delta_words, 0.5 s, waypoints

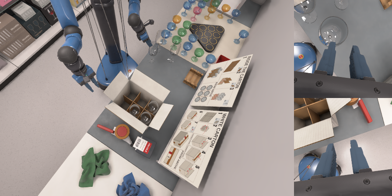R -244 738 307, 26 93 -26, -66 -3 -75, 30. L 83 850 721, 51 86 -1, 24 -16 -96, 30. Base. Camera 1105, 7 94 32, 100 -7 0

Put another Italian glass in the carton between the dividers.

R right 0 L right 52 down 33 near 3 tipaway 0 B500500500
